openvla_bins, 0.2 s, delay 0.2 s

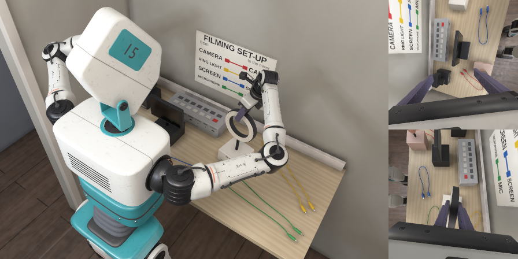R 194 -56 1438, -26 47 84, 70 -50 50, 24. L -221 -240 1457, 15 46 87, -32 86 -40, 128. Base. Camera 2049, 2 -69 -72

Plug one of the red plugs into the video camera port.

128 128 128 128 128 128 95 128 128 128 128 128 128 255 128 128 128
